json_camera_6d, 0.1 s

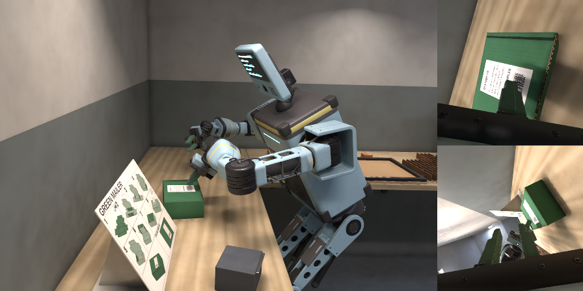R -143 1 1719, -35 42 -84, 23 90 36, 30. L -121 154 1499, -61 70 37, 79 54 29, 0. Base. Camera 631, 3 -97 -25
{"right": {"position": [-0.143, 0.001, 1.719], "rotation": [-0.908, 0.068, 0.412, 0.231, 0.904, 0.360], "gripper": 0.030}, "left": {"position": [-0.121, 0.154, 1.499], "rotation": [-0.005, -0.467, 0.884, 0.789, 0.541, 0.290], "gripper": 0.000}, "base": [0.000, 0.000, 0.000]}

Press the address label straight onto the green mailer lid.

{"right": {"position": [-0.143, 0.002, 1.719], "rotation": [-0.908, 0.068, 0.412, 0.231, 0.904, 0.361], "gripper": 0.030}, "left": {"position": [-0.119, 0.166, 1.503], "rotation": [-0.010, -0.465, 0.885, 0.791, 0.538, 0.292], "gripper": 0.000}, "base": [0.000, 0.000, 0.000]}
